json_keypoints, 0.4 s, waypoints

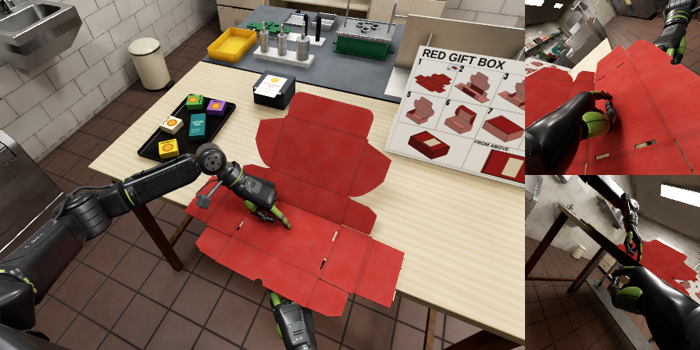R 350 -65 761, 46 36 -81, 63 51 58, 0, tips 32 78 95, 29 110 121, 5 40 64, -10 38 59, -22 37 54. L 519 53 850, 3 -11 -99, -13 99 -11, 0, tips 32 -78 94, 29 -116 119, 6 -40 64, -10 -37 59, -22 -38 55. Base. Camera 143 -158 1549, 56 31 -77, 42 -91 -5
{"right": {"points": [294.8, -108.5, 858.2, 343.9, -70.6, 755.0, 356.4, -60.3, 766.7], "thumb": [32.4, 78.2, 94.8], "index": [28.9, 109.7, 121.5], "middle": [5.2, 40.4, 64.4], "ring": [-9.9, 37.7, 58.5], "little": [-22.1, 37.1, 54.3]}, "left": {"points": [516.3, 66.0, 969.1, 518.1, 63.3, 848.7, 520.6, 43.5, 850.8], "thumb": [32.2, -78.3, 94.2], "index": [28.9, -116.1, 118.9], "middle": [5.7, -40.1, 64.2], "ring": [-10.0, -37.4, 58.9], "little": [-22.3, -37.7, 54.9]}, "base": [0.0, 0.0, 0.000]}

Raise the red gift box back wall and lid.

{"right": {"points": [290.1, -108.6, 886.8, 339.1, -70.7, 783.6, 351.7, -60.4, 795.2], "thumb": [32.3, 78.2, 94.8], "index": [28.9, 109.6, 121.5], "middle": [5.2, 40.4, 64.3], "ring": [-10.0, 37.1, 58.9], "little": [-21.4, 37.1, 54.5]}, "left": {"points": [514.6, 63.0, 958.3, 515.7, 65.7, 837.9, 518.2, 45.9, 839.2], "thumb": [32.5, -78.1, 94.1], "index": [29.1, -96.4, 125.3], "middle": [5.6, -40.9, 64.6], "ring": [-10.1, -37.5, 58.8], "little": [-22.1, -37.7, 54.8]}, "base": [0.0, 0.1, 0.000]}
